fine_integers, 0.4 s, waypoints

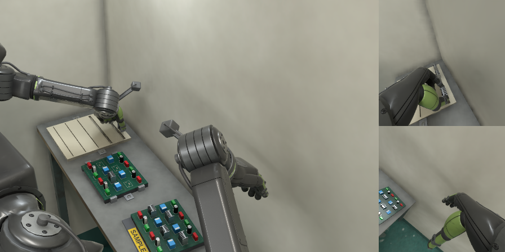R 411 -269 308, 0 0 -100, 100 0 0, 96, tips 15 -12 123, 21 106 124, 4 106 125, -13 107 122, -28 104 102. L 590 351 61, 37 -7 -93, -18 -98 0, 9, tips 15 -30 124, 15 -63 125, 6 -44 65, -9 -41 57, -21 -40 52. Base. Camera -88 -646 940, 57 57 -59, 73 -68 6
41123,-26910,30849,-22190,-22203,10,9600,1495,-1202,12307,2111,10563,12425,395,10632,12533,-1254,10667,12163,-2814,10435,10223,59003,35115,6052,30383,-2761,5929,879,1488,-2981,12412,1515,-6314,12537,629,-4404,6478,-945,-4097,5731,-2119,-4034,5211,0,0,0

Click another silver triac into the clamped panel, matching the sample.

41156,-26917,30842,-22199,-22211,4,9600,1492,-1200,12307,2112,10562,12425,393,10631,12533,-1256,10666,12164,-2815,10434,10224,56937,32800,7703,27428,-10821,5413,0,1613,-4626,11896,1752,-4730,12011,627,-4503,6257,-1010,-4261,5576,-2153,-4211,5068,21,-5,-7
